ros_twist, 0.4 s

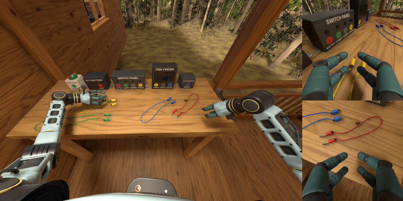R 479 -278 119, 44 24 -87, 47 -88 0, 20, tips 19 -18 131, 19 18 131, -19 18 131, -19 -18 131. L 583 364 73, 54 -75 -40, -81 -58 0, 20, tips 19 18 131, 19 -18 131, -19 -18 131, -19 18 131. Base. Camera 132 6 565, 67 5 -74, 8 -100 0

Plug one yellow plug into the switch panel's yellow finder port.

right_twist: {linear: {x: 0.000, y: 0.000, z: 0.001}, angular: {x: 0.00, y: 0.00, z: 0.00}}
right_gripper: {position: 0.020}
right_thumb: {thumb_x: 0.000, thumb_y: 0.000, thumb_z: 0.000}
right_index: {index_x: 0.000, index_y: 0.000, index_z: 0.000}
right_middle: {middle_x: 0.000, middle_y: 0.000, middle_z: 0.000}
right_ring: {ring_x: 0.000, ring_y: 0.000, ring_z: 0.000}
left_twist: {linear: {x: 0.009, y: -0.009, z: -0.014}, angular: {x: 0.00, y: 0.00, z: 0.00}}
left_gripper: {position: 0.020}
left_thumb: {thumb_x: 0.000, thumb_y: 0.000, thumb_z: 0.000}
left_index: {index_x: 0.000, index_y: 0.000, index_z: 0.000}
left_middle: {middle_x: 0.000, middle_y: 0.000, middle_z: 0.000}
left_ring: {ring_x: 0.000, ring_y: 0.000, ring_z: 0.000}
cmd_vel: {linear: {x: 0.000, y: 0.000}, angular: {z: 0.000}}
